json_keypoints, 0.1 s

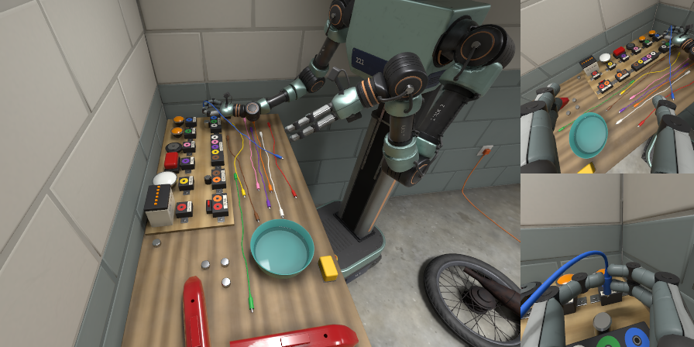R 557 -537 110, 82 -57 3, -57 -82 1, 4, tips 0 -11 128, 12 9 130, -12 10 130. L 499 116 365, 56 -56 -61, -79 -57 -22, 126, tips 0 75 145, 12 -74 147, -12 -74 147. Base. Camera 872 553 710, -37 -64 -67, -87 49 2
{"right": {"points": [458.2, -468.7, 107.3, 563.9, -526.8, 110.3, 550.4, -546.3, 110.4], "thumb": [0.0, -11.3, 128.5], "index": [11.5, 8.5, 129.7], "middle": [-11.5, 10.4, 130.3]}, "left": {"points": [431.1, 182.4, 437.9, 440.8, 74.2, 348.8, 556.8, 157.1, 380.5], "thumb": [0.0, 75.1, 145.4], "index": [11.5, -74.1, 146.5], "middle": [-11.5, -74.1, 146.5]}, "base": [0.0, 0.0, 0.000]}

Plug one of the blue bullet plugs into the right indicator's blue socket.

{"right": {"points": [498.5, -505.1, 105.3, 605.9, -559.1, 98.1, 595.5, -576.2, 99.1], "thumb": [0.0, 0.8, 120.5], "index": [11.5, -0.8, 124.2], "middle": [-11.5, -0.8, 123.6]}, "left": {"points": [431.1, 182.2, 437.8, 440.7, 74.1, 348.7, 556.7, 156.9, 380.4]}}
